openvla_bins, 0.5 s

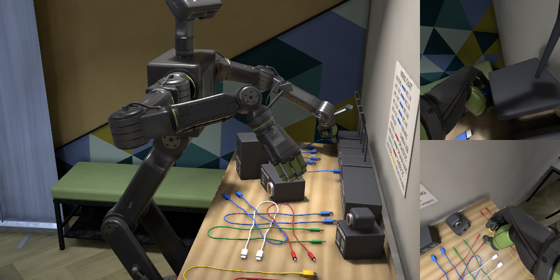R 221 71 1253, 38 65 65, 42 51 -75, 19, tips 15 30 125, 21 64 125, 4 64 125, -12 65 122, -27 67 109. L 558 12 2162, 32 89 32, -7 35 -93, 2, tips 15 -35 105, 18 -60 109, 6 -45 62, -10 -43 56, -22 -42 50. Base. Camera 794, 0 -94 -35

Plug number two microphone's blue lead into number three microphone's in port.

128 128 128 128 128 128 53 128 128 128 128 128 128 128 128 128 128 128 128 128 128 128 127 130 130 129 137 130 20 123 150 142 120 98 152 128 128 128 128 128 128 128 128 128 128 128 128
